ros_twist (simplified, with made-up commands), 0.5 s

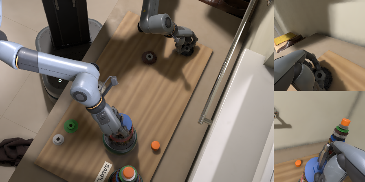R 690 67 210, -8 39 -92, 100 8 -5, 17, tips 18 22 108, 26 65 110, 6 45 65, -13 42 58. L 378 449 19, 40 11 -91, 40 -92 6, 12, tips 17 -26 108, 26 -66 110, 6 -44 75, -13 -40 66. Base. Camera 1055 -70 1463, -35 16 -92, 28 96 7

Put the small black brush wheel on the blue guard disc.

right_twist: {linear: {x: -0.023, y: -0.113, z: 0.024}, angular: {x: 0.00, y: 0.00, z: 0.05}}
right_gripper: {position: 0.030}
right_thumb: {thumb_x: 0.000, thumb_y: -0.011, thumb_z: 0.000}
right_index: {index_x: 0.002, index_y: 0.023, index_z: -0.002}
right_middle: {middle_x: 0.000, middle_y: -0.002, middle_z: 0.019}
right_ring: {ring_x: 0.000, ring_y: -0.004, ring_z: 0.016}
left_twist: {linear: {x: 0.000, y: -0.001, z: 0.004}, angular: {x: 0.00, y: 0.00, z: 0.00}}
left_gripper: {position: 0.000}
left_thumb: {thumb_x: 0.001, thumb_y: -0.001, thumb_z: -0.004}
left_index: {index_x: -0.002, index_y: 0.023, index_z: -0.006}
left_middle: {middle_x: 0.000, middle_y: 0.000, middle_z: -0.010}
left_ring: {ring_x: 0.000, ring_y: 0.000, ring_z: -0.008}
cmd_vel: {linear: {x: 0.000, y: 0.000}, angular: {z: 0.002}}
